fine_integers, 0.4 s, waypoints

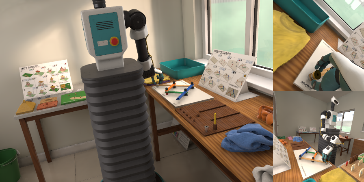R 426 -399 59, -1 0 -100, 11 -99 0, 30, tips 15 24 124, 23 69 126, 6 69 126, -10 41 63, -21 39 58. Base. Camera -1266 114 634, 92 -18 -34, -24 -96 -12
42631,-39862,5921,-31349,-1708,127,2960,1488,2446,12401,2342,6914,12568,591,6897,12552,-989,4075,6254,-2121,3894,5824,0,0,0

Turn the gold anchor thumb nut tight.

42543,-39981,6023,-27461,-15181,72,2902,1501,2437,12404,2341,6898,12571,590,6886,12557,-988,4092,6521,-2075,3957,5962,-5,2,0
